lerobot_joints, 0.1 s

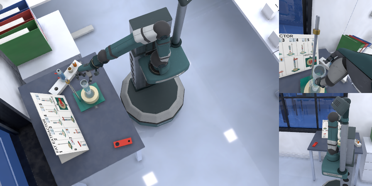R joints 98 -5 126 15 41, 25 -485 270, 36 -30 -88, -64 -77 0, 37, tips 15 11 125, 15 83 126, 7 43 74. Torso joints 489. Base. Camera 791 -402 1959, -31 11 -94, 37 93 -1
{"j1.pos": 98.1, "j2.pos": -5.3, "j3.pos": 125.6, "j4.pos": 14.6, "j5.pos": 41.2, "grip.pos": 39, "thumb_x.pos": 15.3, "thumb_y.pos": 10.8, "thumb_z.pos": 124.6, "index_x.pos": 15.5, "index_y.pos": 83.1, "index_z.pos": 125.9, "middle_x.pos": 6.6, "middle_y.pos": 43.3, "middle_z.pos": 73.6, "t1.pos": 489.4, "forward.pos": 0.0, "left.pos": 0.0, "turn_left.pos": 0.0}

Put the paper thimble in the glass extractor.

{"j1.pos": 98.6, "j2.pos": -6.0, "j3.pos": 124.9, "j4.pos": 15.9, "j5.pos": 41.6, "grip.pos": 35, "thumb_x.pos": 15.3, "thumb_y.pos": 14.8, "thumb_z.pos": 124.6, "index_x.pos": 15.5, "index_y.pos": 80.1, "index_z.pos": 125.9, "middle_x.pos": 6.6, "middle_y.pos": 43.3, "middle_z.pos": 73.8, "t1.pos": 489.4, "forward.pos": 0.0, "left.pos": 0.0, "turn_left.pos": 0.0}
